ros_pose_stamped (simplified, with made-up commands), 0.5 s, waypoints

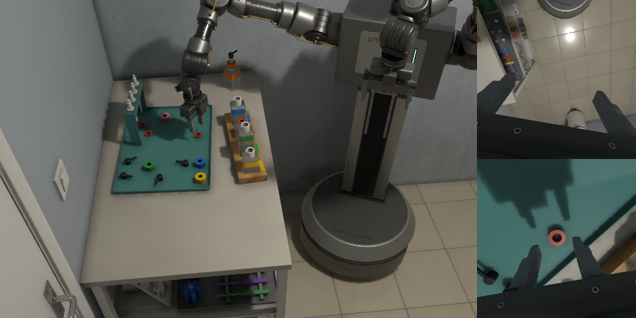R 380 -634 59, -1 0 -100, -97 24 1, 45. L 457 22 399, 0 0 -100, 0 100 0, 110. Base. Camera 1636 48 1289, -65 -27 -71, -35 94 -4
right_pose: {position: {x: 0.3796, y: -0.6336, z: 0.0593}, orientation: {x: 0.618, y: -0.786, z: -0.002, w: 0.002}}
right_gripper: {position: 0.0451}
left_pose: {position: {x: 0.4573, y: 0.0221, z: 0.3989}, orientation: {x: 0.000, y: -1.000, z: 0.000, w: 0.000}}
left_gripper: {position: 0.1100}
base: {forward: 0.0000, left: 0.0000, turn_left: 0.000}

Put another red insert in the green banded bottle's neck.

right_pose: {position: {x: 0.3797, y: -0.6326, z: 0.0241}, orientation: {x: 0.617, y: -0.787, z: 0.000, w: 0.002}}
left_pose: {position: {x: 0.4569, y: 0.0228, z: 0.3989}, orientation: {x: 0.000, y: -1.000, z: 0.000, w: 0.000}}
